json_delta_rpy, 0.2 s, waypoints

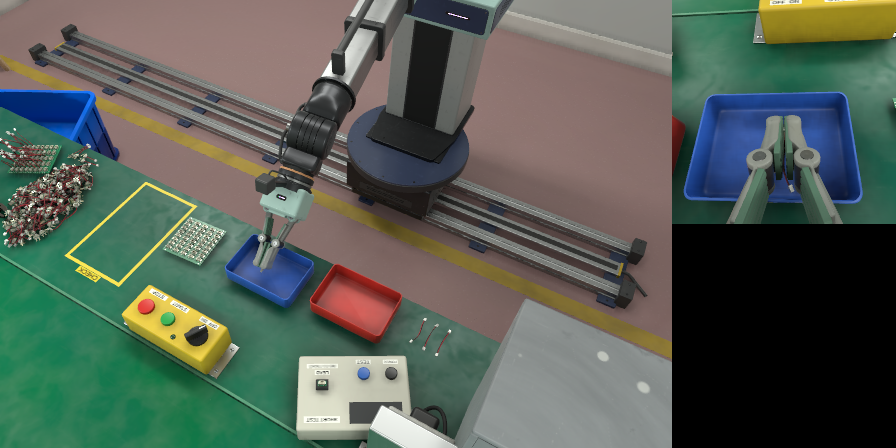R 975 109 38, 81 5 -58, 3 -100 -4, 1. Camera 1376 473 786, -55 -31 -78, -49 87 0

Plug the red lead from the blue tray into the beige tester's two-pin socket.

{"arm": {"position": {"x": 8.1, "y": 8.8, "z": 41.5}, "rotation": {"roll": 17.2, "pitch": 5.7, "yaw": -12.1}, "grip": 0.00}}
